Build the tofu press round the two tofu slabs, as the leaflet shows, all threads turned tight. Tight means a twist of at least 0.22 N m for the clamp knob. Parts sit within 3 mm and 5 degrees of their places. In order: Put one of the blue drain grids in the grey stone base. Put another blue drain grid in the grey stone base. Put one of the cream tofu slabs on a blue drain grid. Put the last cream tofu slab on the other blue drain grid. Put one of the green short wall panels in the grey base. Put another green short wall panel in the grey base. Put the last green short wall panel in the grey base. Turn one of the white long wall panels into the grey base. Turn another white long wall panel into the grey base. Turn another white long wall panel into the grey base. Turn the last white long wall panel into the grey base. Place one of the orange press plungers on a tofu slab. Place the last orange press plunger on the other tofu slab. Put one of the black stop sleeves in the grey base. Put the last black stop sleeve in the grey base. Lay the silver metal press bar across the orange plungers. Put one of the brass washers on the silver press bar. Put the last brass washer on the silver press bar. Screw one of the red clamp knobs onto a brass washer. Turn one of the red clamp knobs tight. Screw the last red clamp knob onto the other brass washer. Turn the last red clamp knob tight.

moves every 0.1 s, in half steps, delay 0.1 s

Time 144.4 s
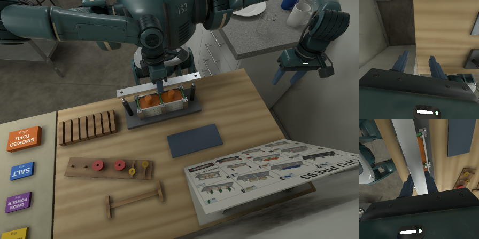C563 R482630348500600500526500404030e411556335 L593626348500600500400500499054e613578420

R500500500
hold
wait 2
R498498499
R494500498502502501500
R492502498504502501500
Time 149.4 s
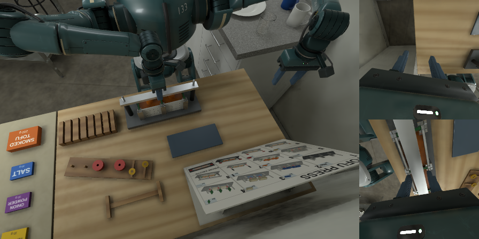C563 R480637346499600502528502404035e409561332 L593626348500600500400500499054e613578420

R484476418500460500500
R480494396500450500500e471534492
R477502385499444502500e477532492
R476502381498442501500e484534489
R474506378498440499500e494536486
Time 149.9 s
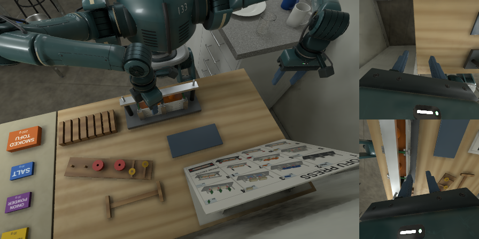C563 R475632320500600501566501425035e401570330 L593626348500600499400500499054e613578420

R476518381500442500500e502534484
R478542386500444500500
R482568401498450499500
R487588421498462499500
R491590445498474499500
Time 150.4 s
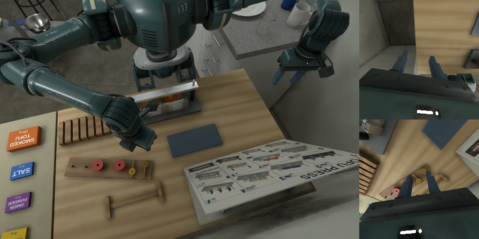C563 R469644290500600501594500466035e404582324 L593626348500600499400500499054e613578420

R498570470498486499500
R501542490498494499500
R501518498
hold
hold
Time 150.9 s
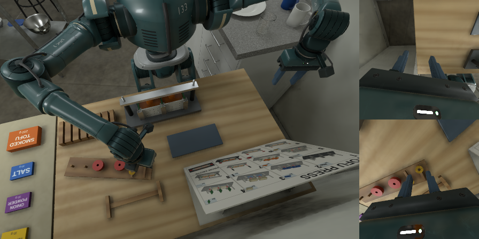C563 R468657285501600501597500476035e405587323 L593626348500600500400500499054e613578420

hold
hold
R503508505498500501500
R504518507
R503530505e505506497
R500538500e503512497
